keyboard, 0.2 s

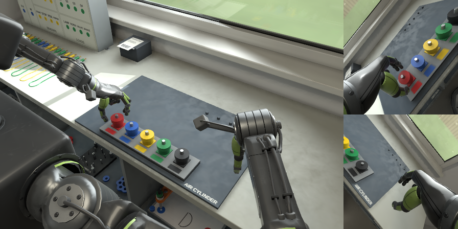R 156 551 474, 0 100 -1, 30 1 96, 58, tips 15 10 124, 24 83 125, 6 83 125, -10 40 66, -21 40 59. L -210 637 751, -1 100 -1, -85 -1 -53, 59, tips 15 -10 124, 24 -83 126, 6 -84 125, -10 -40 66, -22 -39 59. Base. Camera 709, -2 65 76, 100 2 0

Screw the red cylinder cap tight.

R> x1 L> d1 f2 q21
